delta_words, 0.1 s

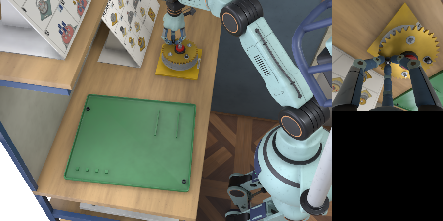R 43 1162 1223, -1 100 -1, 4 0 -100, 17, tips 0 -16 146, 14 8 147, -14 8 147. Base. Camera 1255, 1 81 59, 100 -1 0

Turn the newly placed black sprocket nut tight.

R right 0 tipaway 0 close 5t500505500i495497500m504497500 B500500500
